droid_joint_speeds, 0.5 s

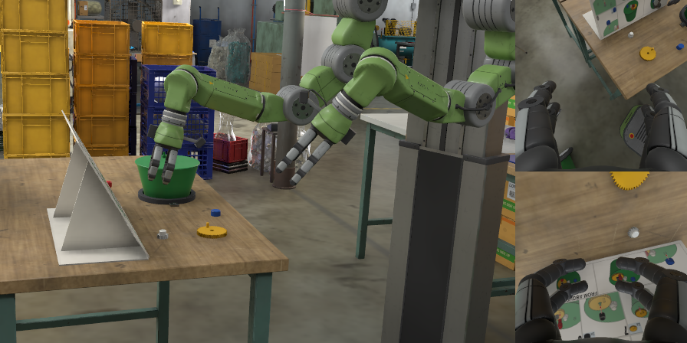R joints 23 10 28 69 147 112 65, 573 -387 114, 26 -4 -96, 54 83 11, 39, tips 18 -27 131, 18 27 131, -18 27 130, -18 -27 131. L joints -4 -32 85 58 58 -104 75, 536 52 239, 35 -46 -81, -82 -57 -4, 126, tips 18 74 147, 18 -74 147, -18 -74 147, -18 74 147. Torso joints 796. Base. Camera 1575 1069 572, -66 -72 -23, -74 67 5

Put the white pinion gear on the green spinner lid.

[-0.34, 0.17, -0.28, -0.22, 0.19, -0.66, -0.04, 0.69, 0.000, 0.000, 0.000, 0.000, 0.000, 0.000, 0.000, 0.000, 0.000, 0.000, 0.000, 0.000, 0.00, 0.00, 0.00, 0.00, 0.00, 0.00, 0.00, 0.00, 0.000, 0.000, 0.000, 0.000, 0.000, 0.000, 0.000, 0.000, 0.000, 0.000, 0.000, 0.000, 0.000, 0.000, 0.000, 0.000]
